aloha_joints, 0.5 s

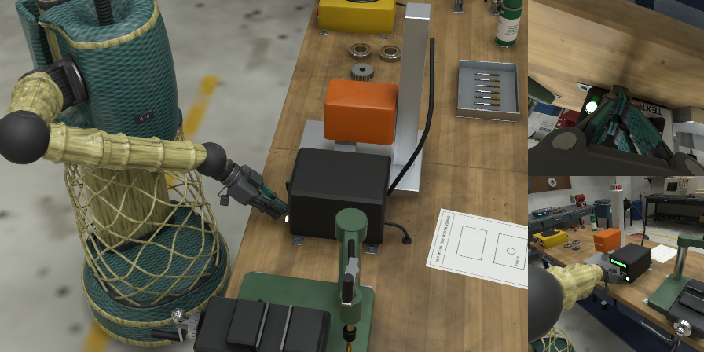R joints 118 22 56 122 -138 -36 87, 685 138 39, 53 52 -67, -71 71 0, 0. Torso joints 556. Camera 1896 -609 1476, -63 37 -68, 55 84 -5
[2.064, 0.392, 0.974, 2.129, -2.402, -0.624, 1.519, 0.00, 0.556]

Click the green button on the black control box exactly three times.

[2.040, 0.449, 1.004, 2.193, -2.460, -0.652, 1.556, 0.00, 0.556]
